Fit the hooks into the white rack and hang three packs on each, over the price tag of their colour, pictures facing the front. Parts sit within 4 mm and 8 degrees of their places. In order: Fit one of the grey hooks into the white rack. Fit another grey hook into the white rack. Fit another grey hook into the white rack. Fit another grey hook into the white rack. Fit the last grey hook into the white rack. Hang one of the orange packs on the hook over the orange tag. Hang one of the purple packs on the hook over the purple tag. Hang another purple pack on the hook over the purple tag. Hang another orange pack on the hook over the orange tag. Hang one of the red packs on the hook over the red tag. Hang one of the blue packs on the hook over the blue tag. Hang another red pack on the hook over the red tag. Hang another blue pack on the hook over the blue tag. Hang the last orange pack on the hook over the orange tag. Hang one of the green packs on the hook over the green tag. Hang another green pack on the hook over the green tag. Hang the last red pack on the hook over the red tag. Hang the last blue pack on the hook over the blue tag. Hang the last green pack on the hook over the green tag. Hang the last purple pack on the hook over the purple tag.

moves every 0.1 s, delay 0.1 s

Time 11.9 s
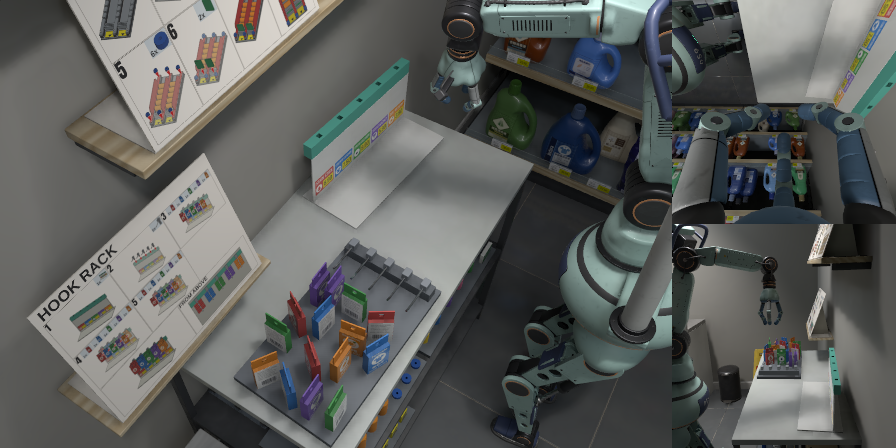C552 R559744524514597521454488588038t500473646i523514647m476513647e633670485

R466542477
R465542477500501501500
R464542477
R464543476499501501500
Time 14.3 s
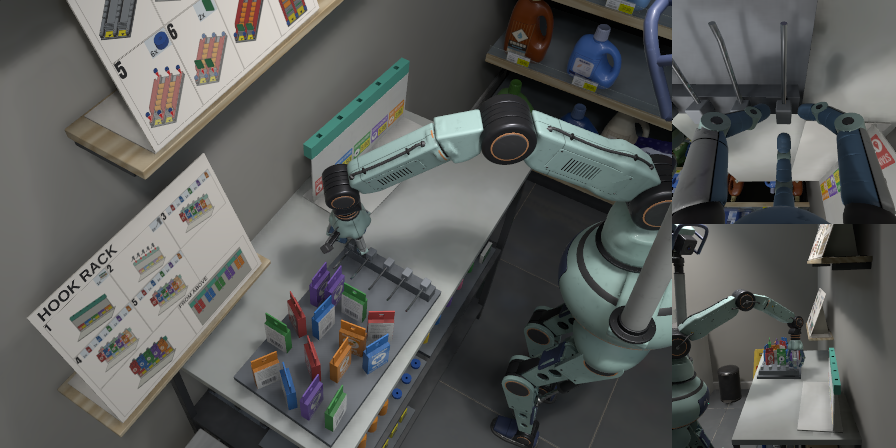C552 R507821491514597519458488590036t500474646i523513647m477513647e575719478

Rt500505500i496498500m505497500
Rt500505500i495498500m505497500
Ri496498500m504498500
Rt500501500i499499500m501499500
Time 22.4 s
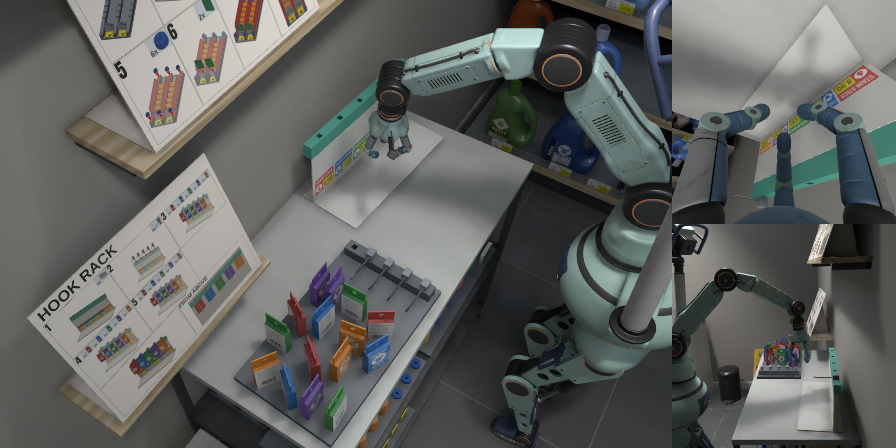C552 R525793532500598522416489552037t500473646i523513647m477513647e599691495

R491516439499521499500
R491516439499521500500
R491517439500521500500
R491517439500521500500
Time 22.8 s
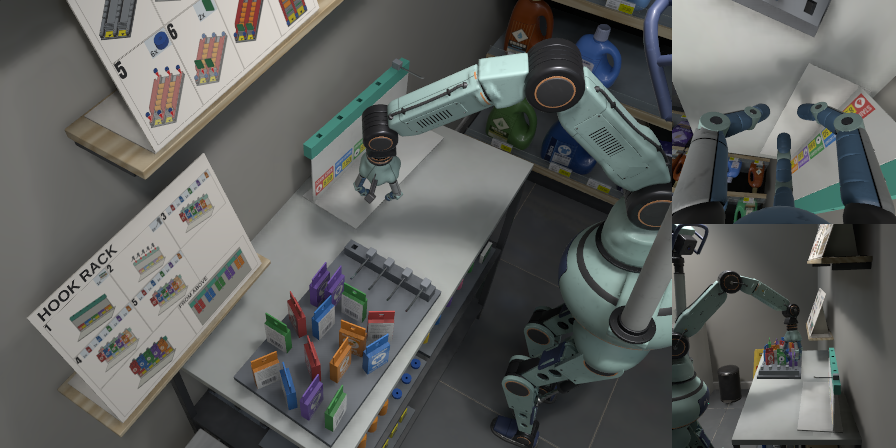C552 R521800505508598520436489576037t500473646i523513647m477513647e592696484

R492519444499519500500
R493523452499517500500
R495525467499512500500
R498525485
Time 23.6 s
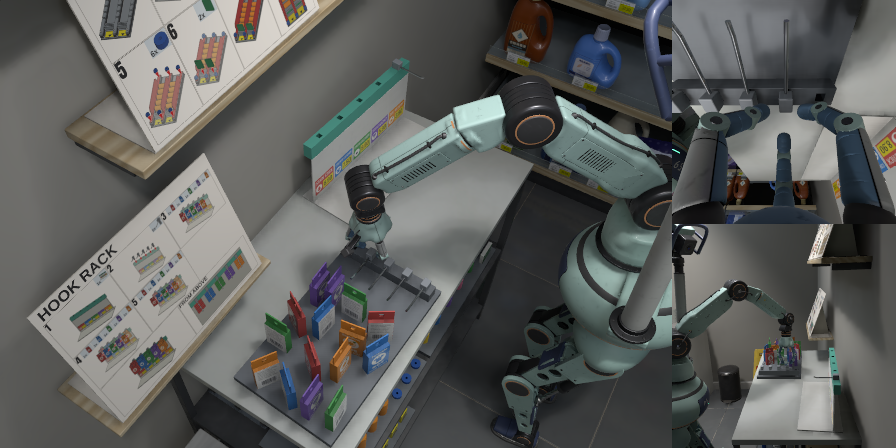C552 R518815483512598517458490590037t500473646i523513647m477513647e583705475

R499508501500499500500
R498515501
R498517501
R499515500t500505500i496498500m505497500
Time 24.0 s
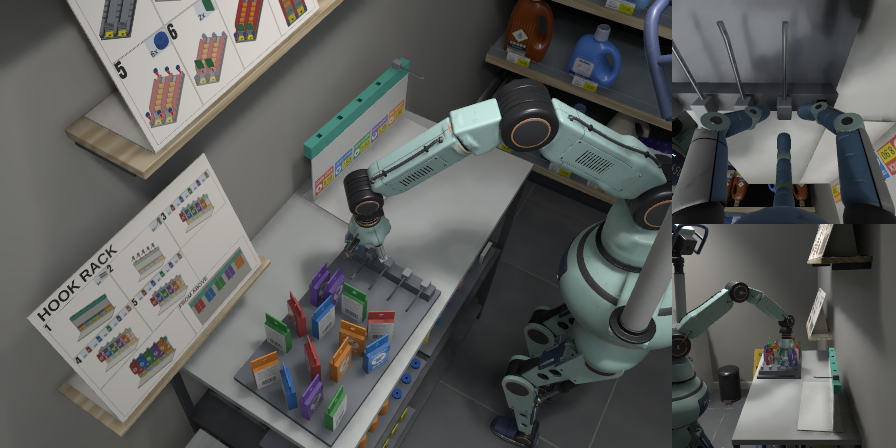C552 R518820483512598517458490590037t500473646i523513647m477513647e581708476

R500509500t500510500
Rt500507500i495498500m505497500
Rt500504500i495497500m505497500
Rt500502500i496497500m504498500
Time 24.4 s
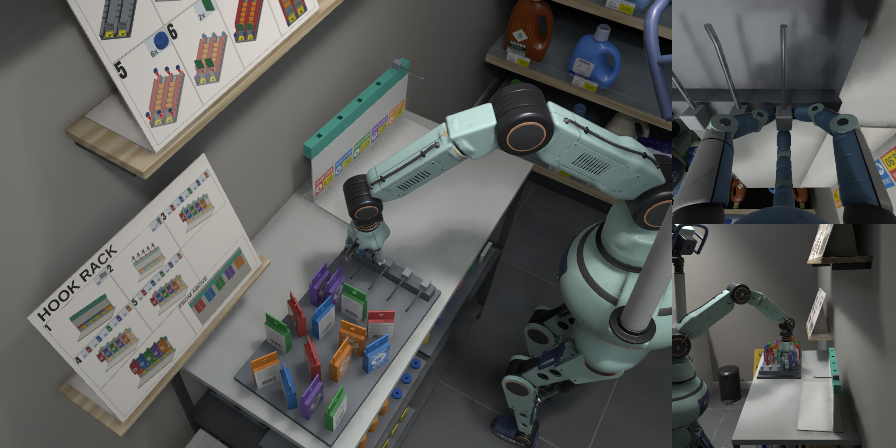C552 R518822483512598517458490590025t500481646i518511647m482510647e581710476

Rt500503499i497498498m504498498
Rt500507498i493496496m508496496
Rt500511495i488493493m512493493
R500498500i488492494m511493494
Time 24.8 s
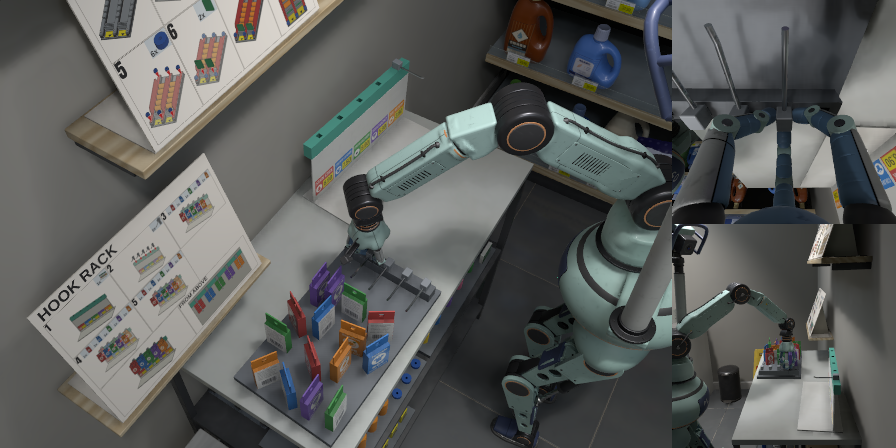C552 R518822483512598517458490590016t500484646i515509645m488507645e581710476

R500488500t500508496i491493495m507496496
R500476501t500506498i493495497m504497498
R501465508500497500500
R502460517500493500500
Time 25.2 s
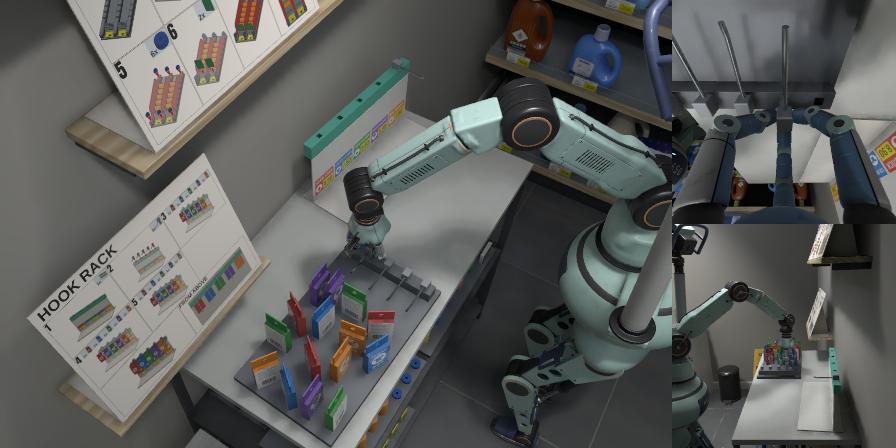C552 R518813485511598517456490589016t500484646i515509646m488507644e584704476

R504464533500486500500i493494496m504498498
R506473547500480500500i494494497
R506478555500478500500
R506479557500477500500t500506497i495494497
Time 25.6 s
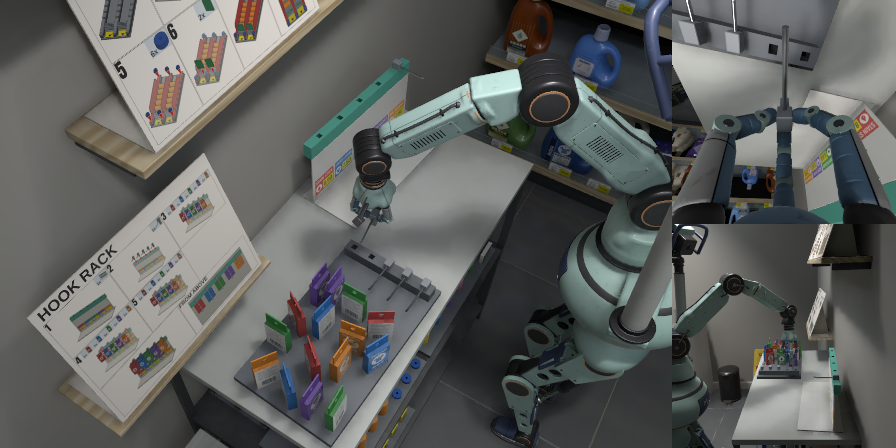C552 R520799503506598519434490574016t500484646i515509646m488507644e592696484

R507480556500477500500i494494496
R507478556500476500500t500507497i493494496m505497498
R506478556500476500500
R506479556500476500500t500508497i492493496m506496497
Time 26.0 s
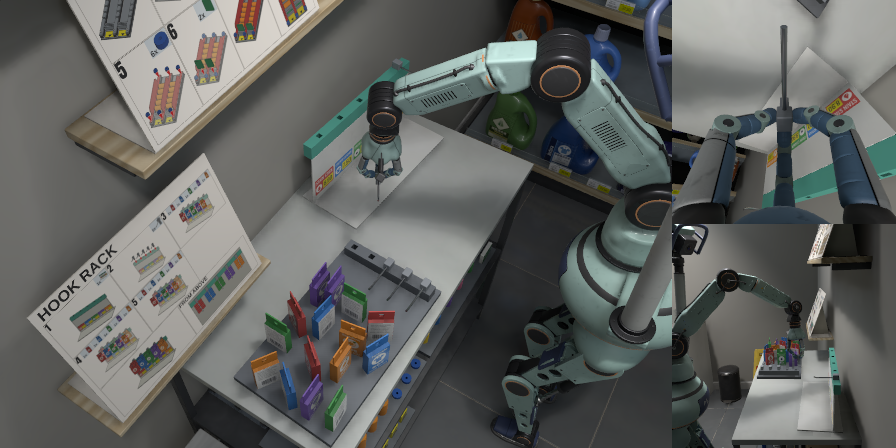C552 R523790528499598519412490547016t500484646i515509646m488507645e599691494

R506479556500477499500t500508496
R507479557500477499500
R506480556500476500500t500507496i493494496m505497497
R506479556500476500500
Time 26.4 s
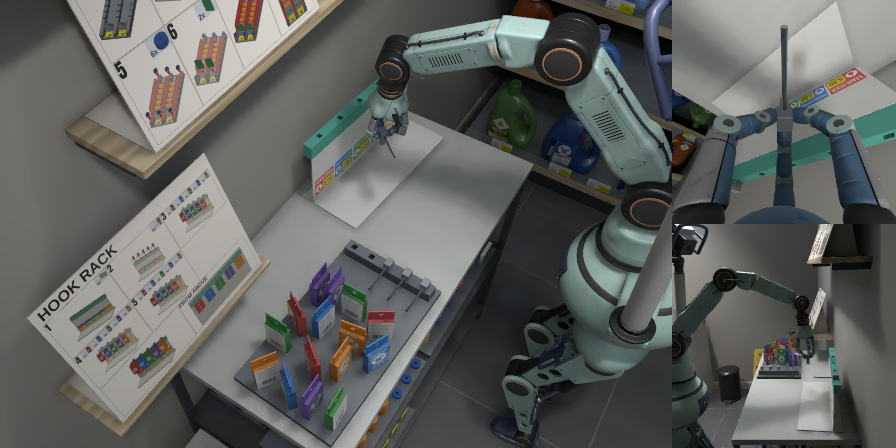C552 R526781553493598517401491513015t500484646i515509646m489507645e603691504

R506479555500477500500
R506479556500477500500t500509496i491492494m507496496
R505481555500477500500i490491494m508495496
R502482554500478500500t500510496
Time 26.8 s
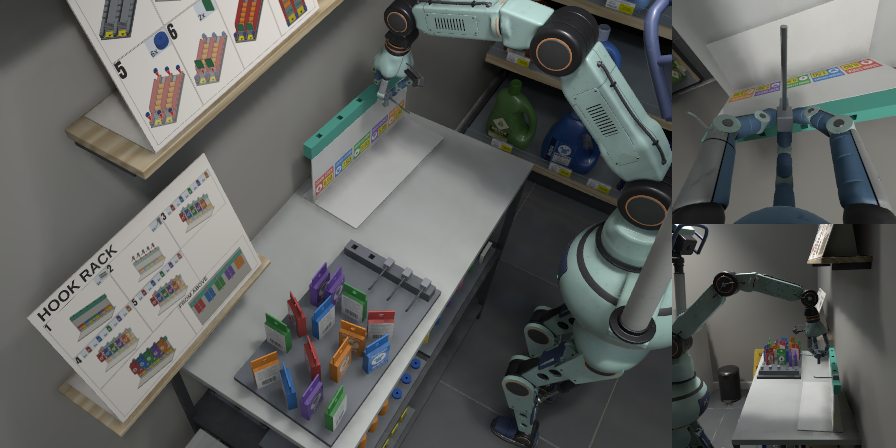C552 R528772577488598513403491479015t500484646i515509645m489507644e604697516

R495489546500484500500
R488498535500490500500
R487508521501495500500
R491513509t500509495i491492495m506496496
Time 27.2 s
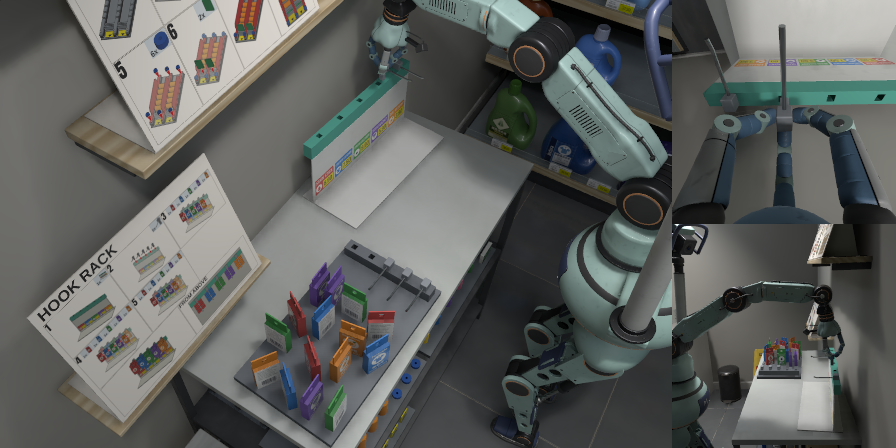C552 R525770593487599510408491463015t500484646i515509645m489507644e598713528

R495508502t500507497i494494497m504497498
Rt500506497i496495498m501499499
Ri495494497m502498499
R500501500i494494497
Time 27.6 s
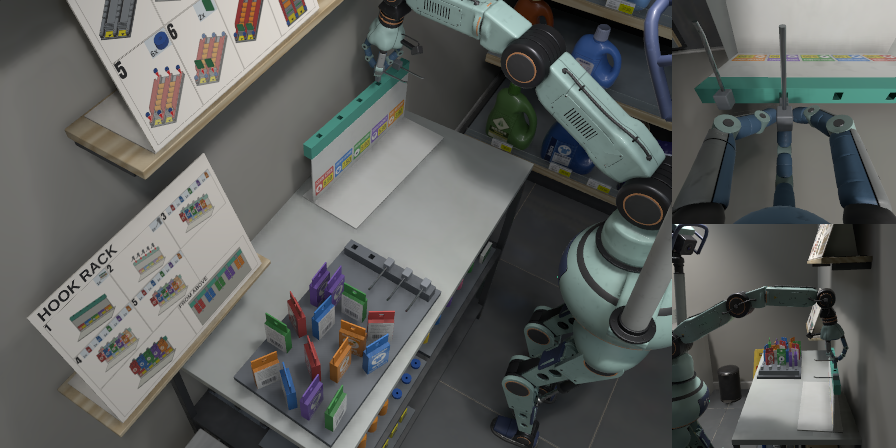C552 R524772593486598511408491463016t500484646i516509646m488507644e597715528

hold
R502501499499501501500
R504502499498502501500
R502503500
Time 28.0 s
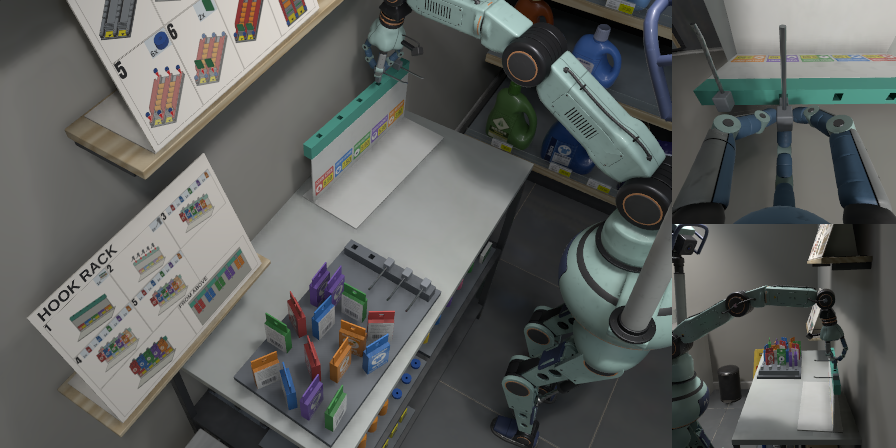C552 R525773593486598510407490464016t500484646i515509646m488507645e598714528

R499505501
R498505502
R498504502
R499505501
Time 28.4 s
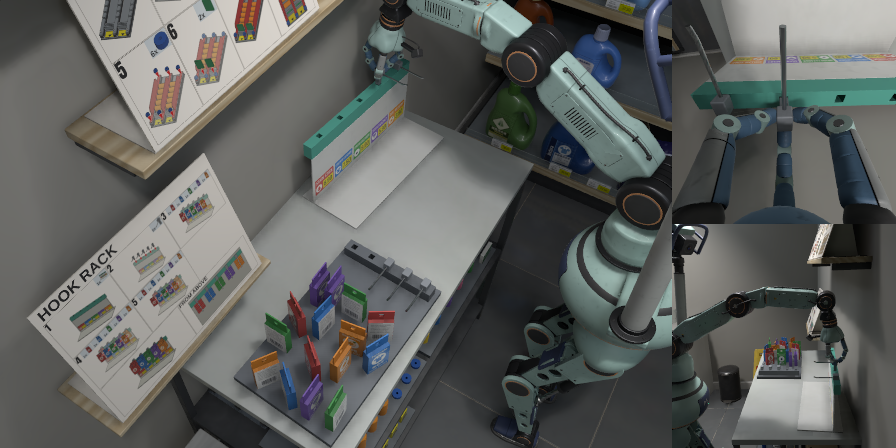C552 R524775593486599510407490464016t500484646i515509646m488507645e598715529

R500506500
hold
hold
hold
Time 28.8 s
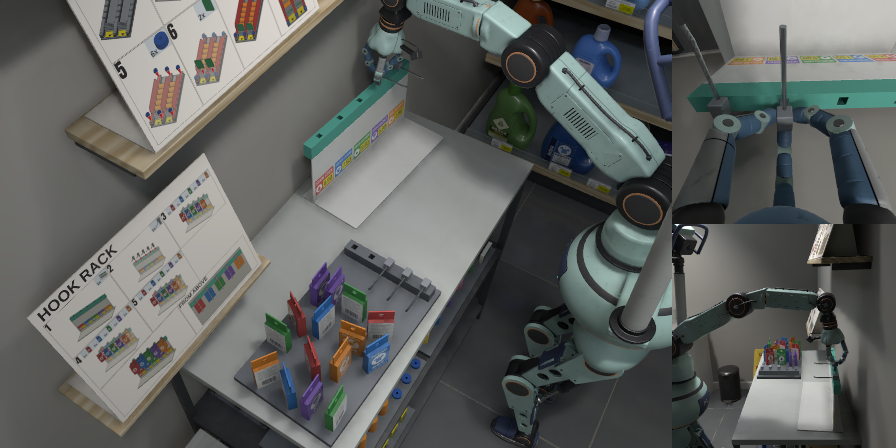C552 R524776593486599509407490464016t500484646i515509646m488507645e597716529

R500507500
R500514500501500501500
R500515500
R500510500
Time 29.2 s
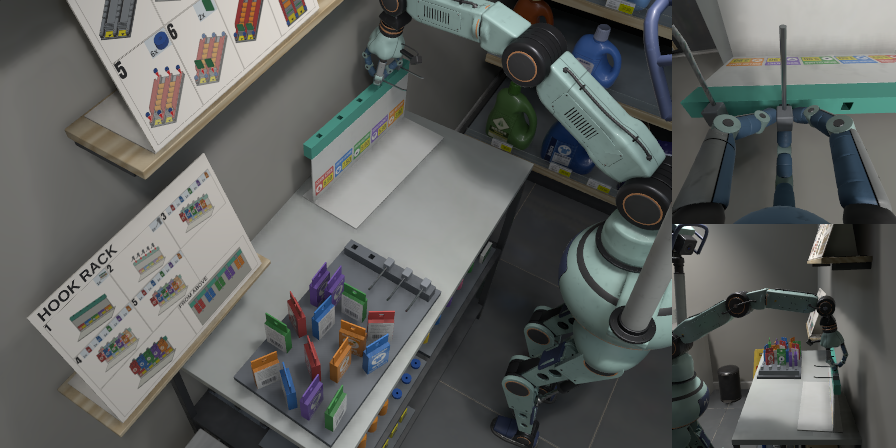C552 R524781593485598510407490464016t500484646i515509646m488507645e598714529

R500505500
R500502500
Rt501508497i493493496m504497498
Rt501509496i491492495m506496497
Rt501507497i493494496m505497497
Rt500502499i498498499m501499499
Rt500499500i501501500m499501500
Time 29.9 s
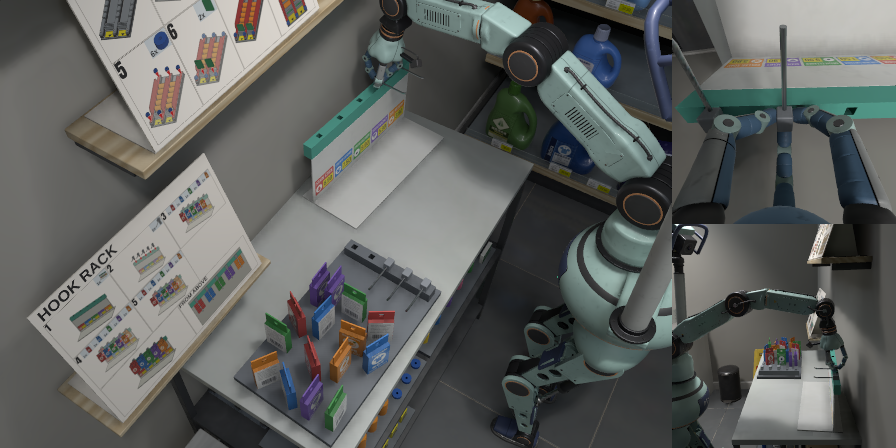C552 R524782593485598510407489464016t500484646i515509646m488507644e598714528

Rt500496500i503501500m497502500
Rt500495500i505502500m495503500
Rt500489500i509504500m490505501
Rt500487501m491505502
Rt500488502i506504501m493504502
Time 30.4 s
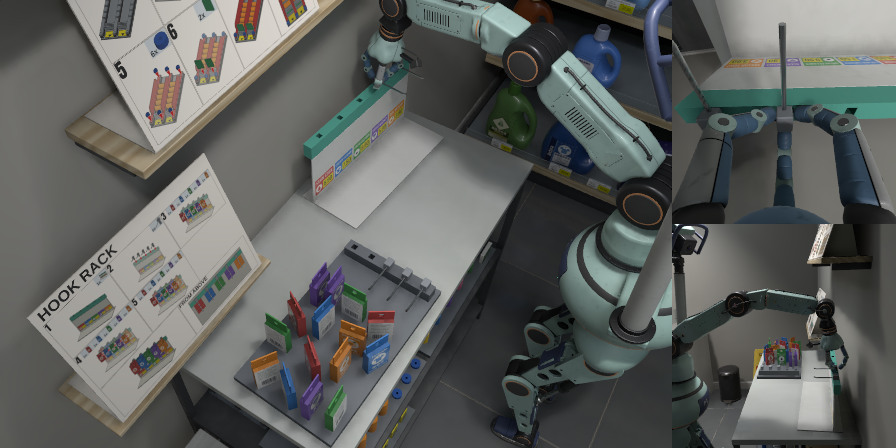C552 R524782593485598510407489464030t500477645i521512646m482511645e598714528

R500499500t500490502i504502501m496502501
R500490500i501501501
R500480498500501500500t500499500i498499499m502498499
R501480483500507500500t500509498i492495497m508495497
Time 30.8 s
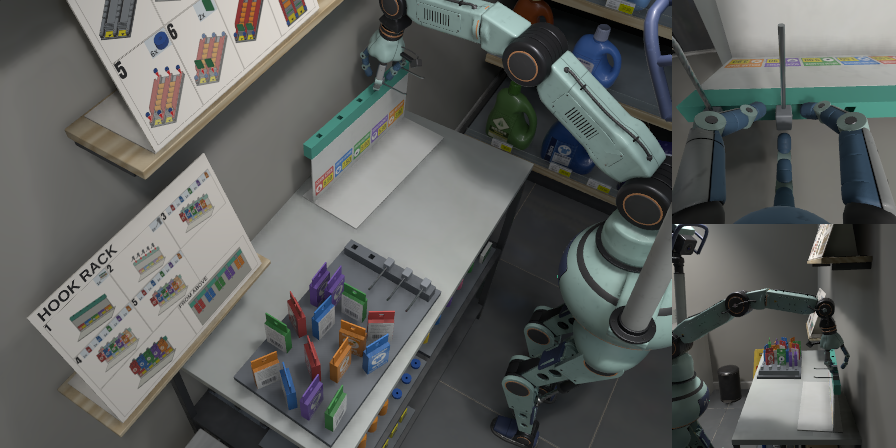C552 R524779593485598510407490465044t500466647i526515647m476514646e598713528

R502489466500513500500t500514496i487492495m513492495
R502501452500517500500t500501500i501501501m498501501
R502511445500519500500t500500501i499499501m499500501
R502516442500521500500t500496502i507504503m492505503
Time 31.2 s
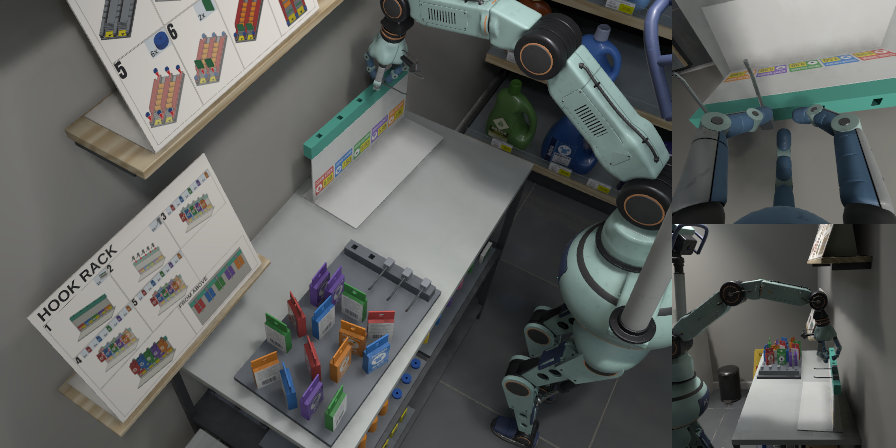C552 R525777577487598513402489484028t500475645i519511645m483510644e602698515

R502516443500521499500t500499501
R503516443500521499500
R503517443500522500500
R502517442500522500500
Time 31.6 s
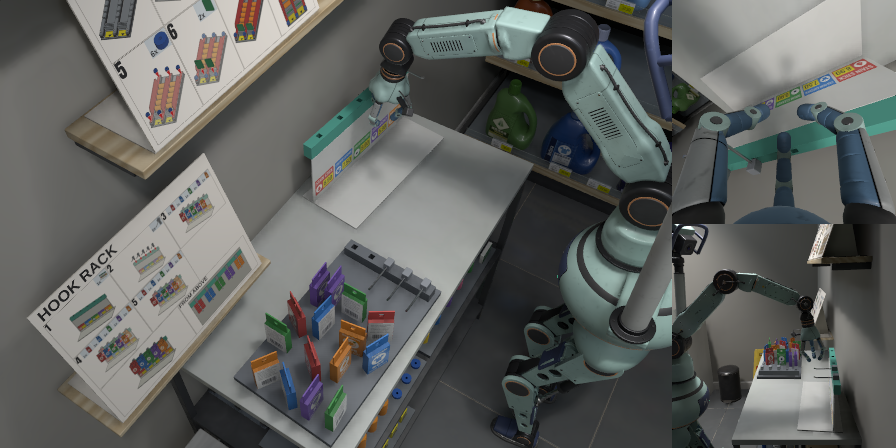C552 R526784552492598518402489516037t500473646i523513646m478513646e603690502

R502517442500521499500
R502516443500521499500
R502516443500521499500
R502517442500522500500
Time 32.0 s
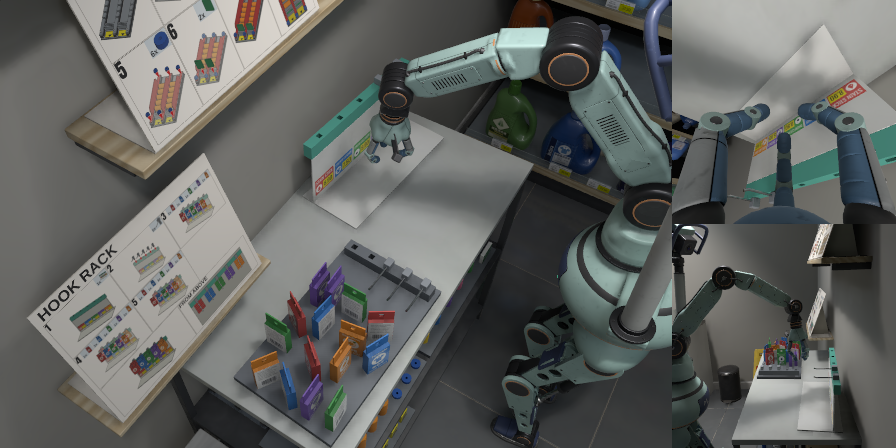C552 R527791527498598520412489546038t500473646i524513646m477513646e601689492

R502517442500522500500
R502517443499522499500
R502517443499521499500
R502518443500521500500
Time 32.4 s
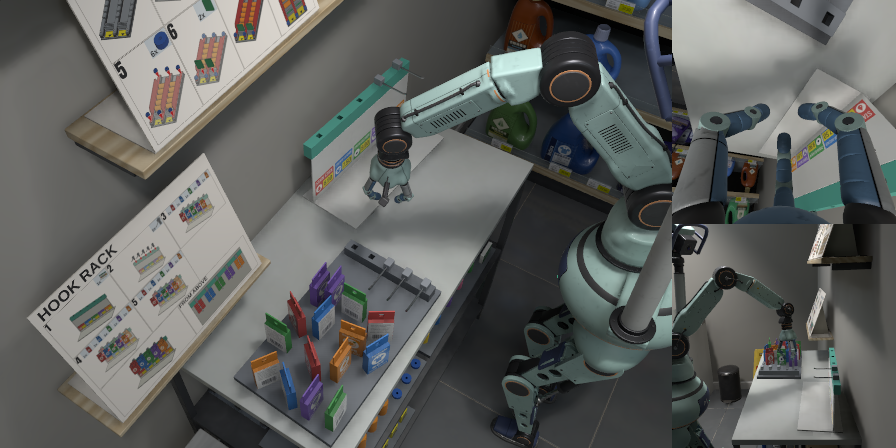C552 R527798502506598520431489572038t500473646i524513646m477513646e597691482

R503518444500521500500
R503522451499518499500
R501524463499514500500
R500525480499508500500
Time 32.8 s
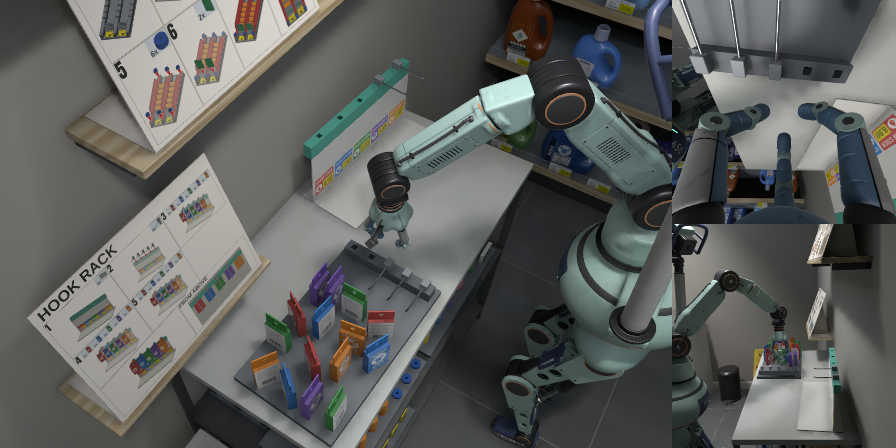C552 R529807479512598518454489588038t500473646i524513646m477513646e591696473

R500522494
R500513500
hold
hold
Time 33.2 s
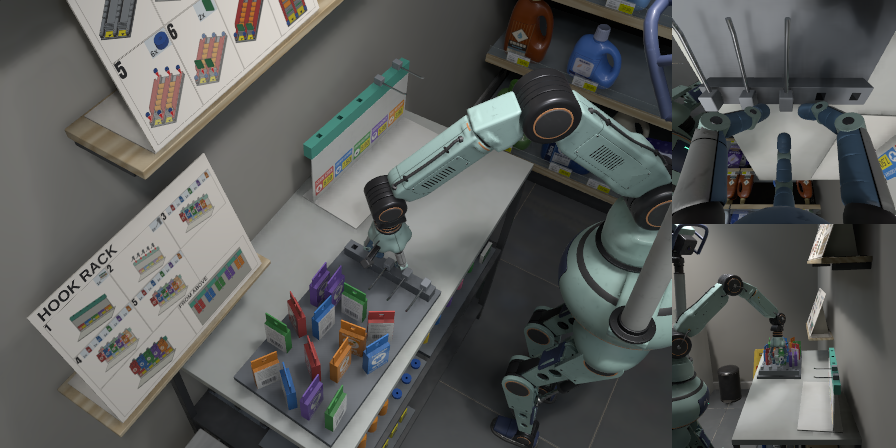C552 R528815476512598517458490590038t500473646i524513646m477513646e588699472

hold
R498507500
R497515500
R498517500
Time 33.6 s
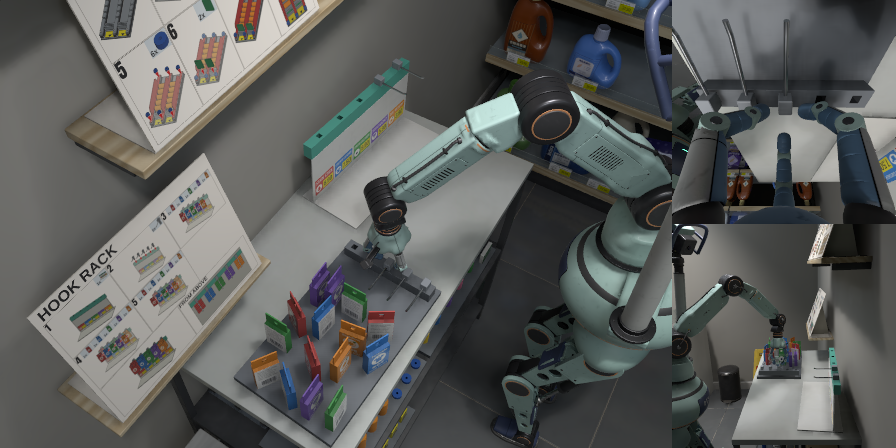C552 R528818476512598517458490590038t500473646i524513646m477513646e587701472

R499515500t500505500i495497500m504497500
R500508500t500501500i498499500m501499500
Rt500505499i493496498m506496498
R500500500t500504500i496498500m504498500
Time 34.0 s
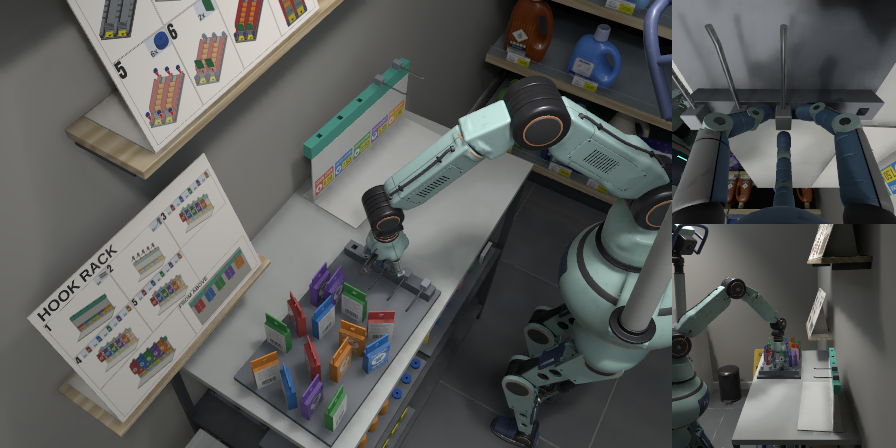C552 R528822476512598517458490590032t500476646i520512646m480512646e585703472

hold
Rt500503501i497499501m502499501
Rt500504500i497498500m503498500
Rt500504499i495497498m504497498
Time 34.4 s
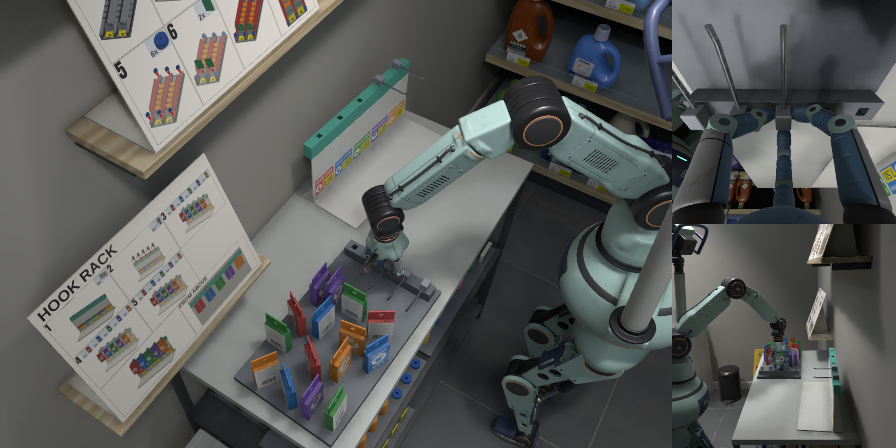C552 R528822476512598517458490590022t500481647i516509647m484509646e585703472

Rt500502500i499499500m502499500
Rt500503499i495497498m503498499
Rt500508497i491494496m507496497
Rt500510495i487492493m511494494
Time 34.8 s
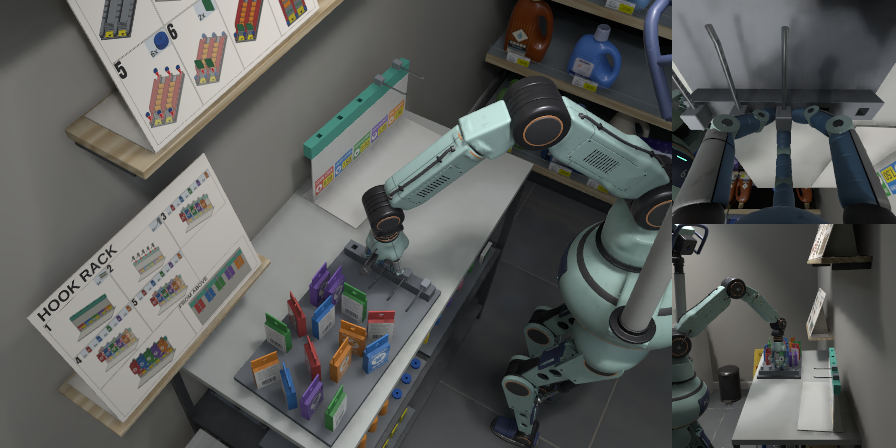C552 R528822476512598517458490590017t500482646i514509646m487507645e585703472

R500498500i489492494m509495495
R500488500t500504498i495495497m503499499
R500476502501499500500m502499499
R500464509500496500500
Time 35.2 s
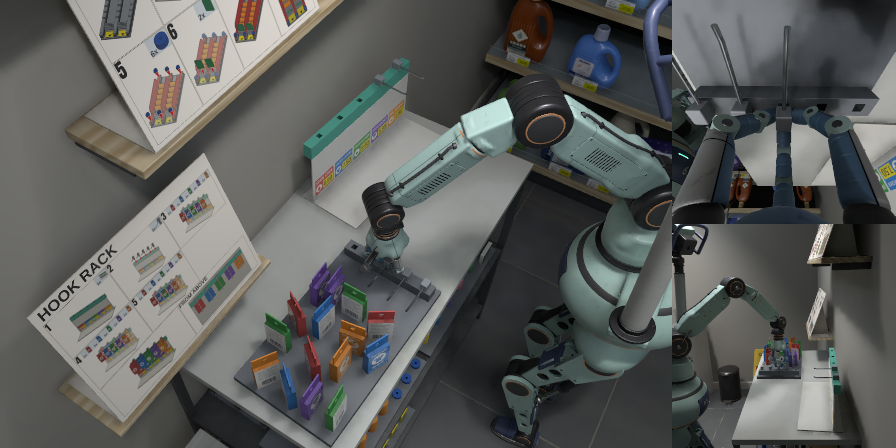C552 R528817476512598517457490590016t500483646i514509646m488507645e587700472

R499457519500491500500t500505498m504498498
R496462536500484500500t500506498i494494496
R494471550500478500500t500507497i492493495m505497497
R494476556499475500500t500508497i491493495m506497497
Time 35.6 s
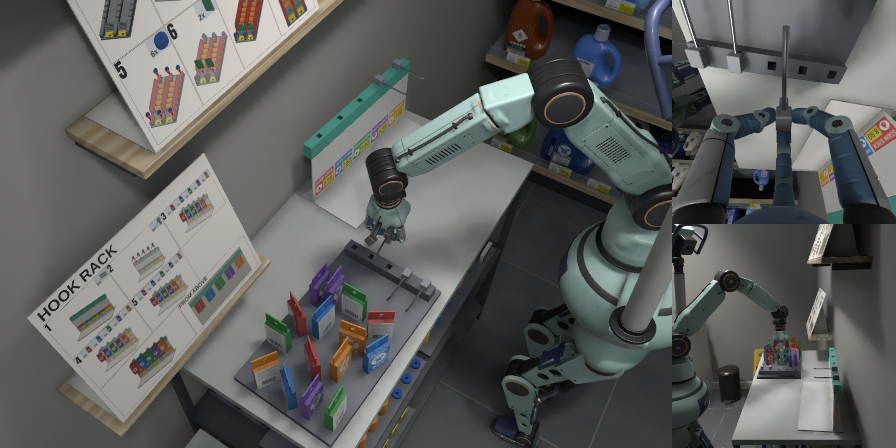C552 R526801491507598519438490578016t500483646i514509646m488507645e595692479

R494477558499474500500t500509496i490492494m507496496
R494477558500474500500
R493476558500473500500t500508496i491492495
R493476557500473500500m506497497
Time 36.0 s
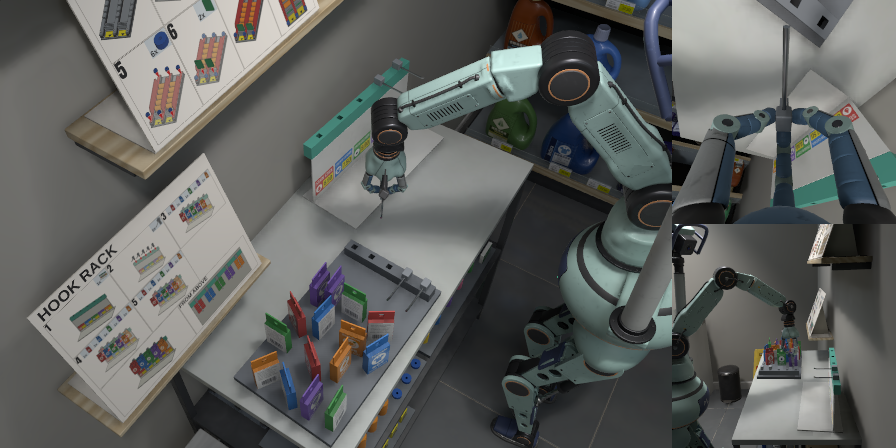C552 R523790516500598519413491548015t500483646i514509646m488506644e599689489

R494477557500474500500
R494476558500474500500i490491494m507497497
R493477557500474500500t500509496m507496497
R493477558500473500500i489490493m507496496
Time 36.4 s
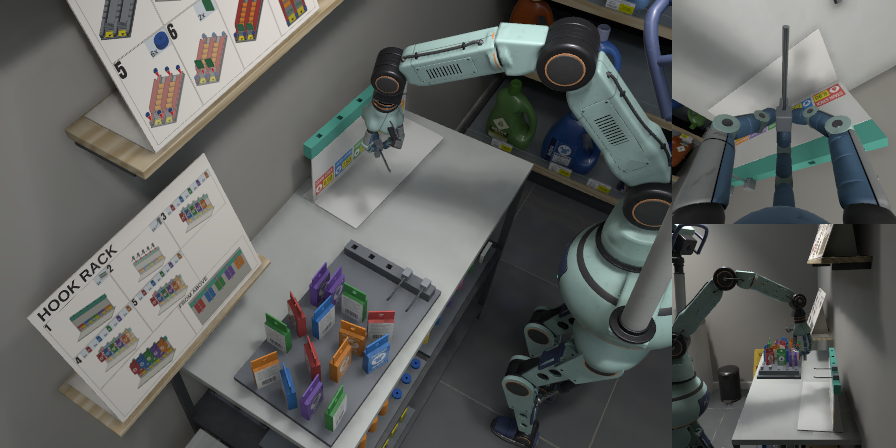C552 R521780541493598517401491511015t500483646i514509646m488507644e601691499

R493477558500473500500
R493477557500474500500i490491494
R491480554500476500500
R486487547500482501500
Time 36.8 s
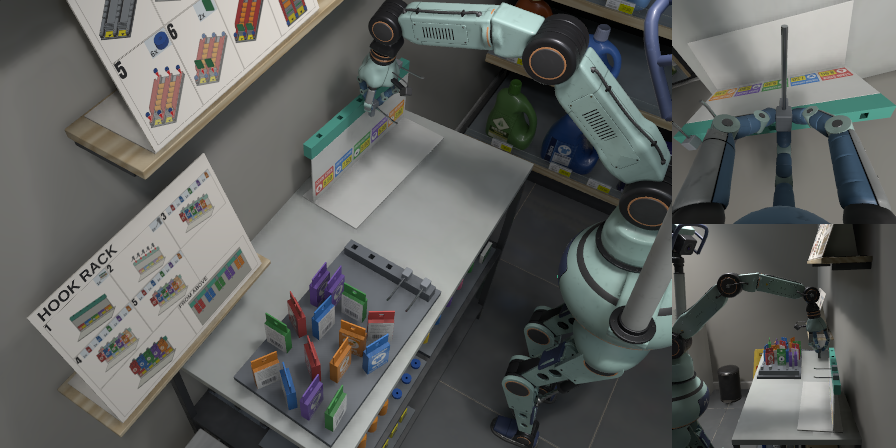C552 R518770566488599512404492473015t500483646i514508646m489506644e598700512

R482496537500488501500
R485507522501494500500
R490513509
R495508502t500508496i492491494m504497498
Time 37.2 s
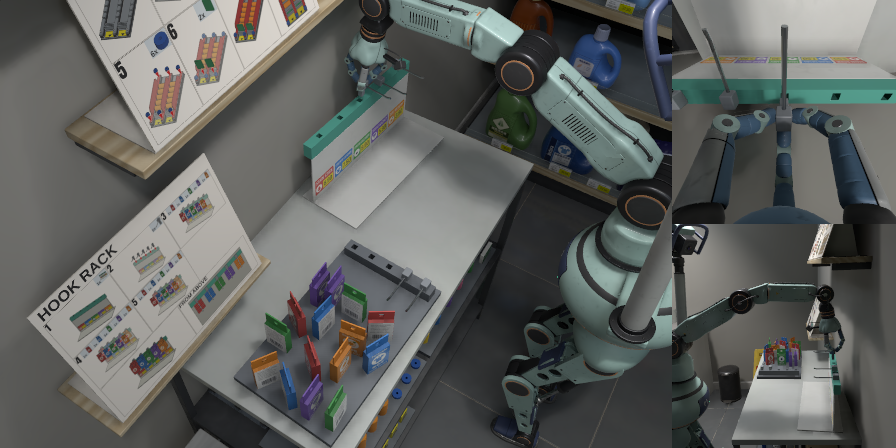C552 R512772577487599510408492462015t500483646i514508646m489506644e592715521

R498503500t500506497i494492495m502499499
Ri493492496
hold
Ri493493496
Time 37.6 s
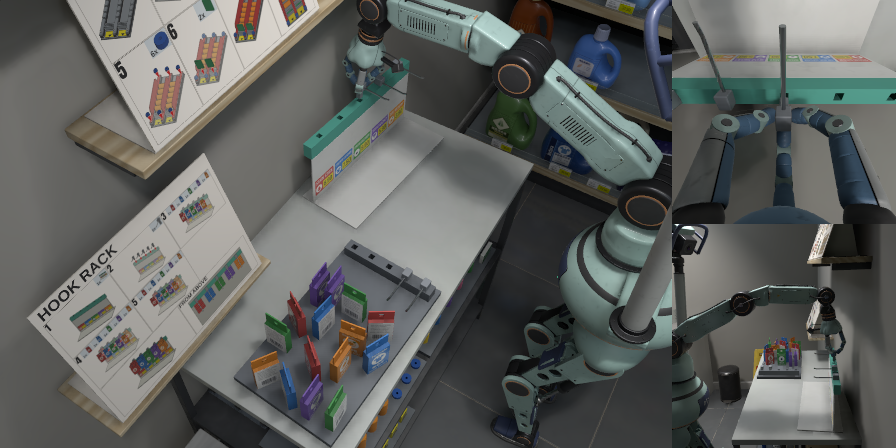C552 R511772577486598511408491463016t500482646i514508646m488507644e591715521

R501501498501500499500
R503503498
R501503499501500499500
R499504501
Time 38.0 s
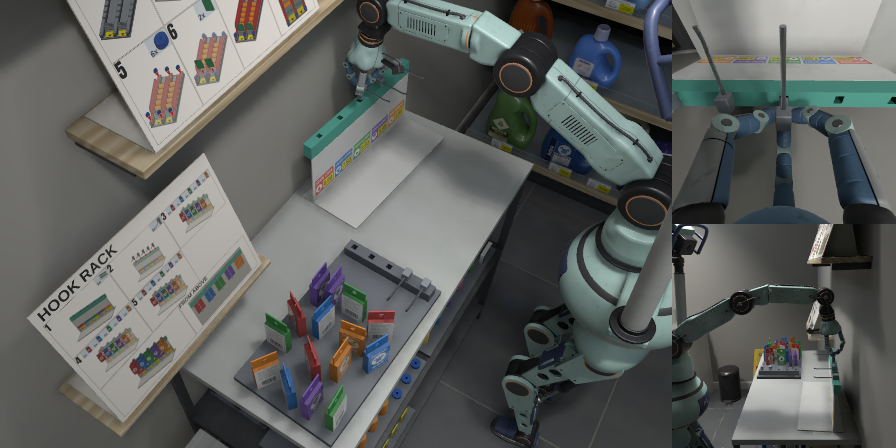C552 R512773577488598512408493463016t500482646i514508646m488507644e591714520

R497505502
R497505502
R499505501
R500505500
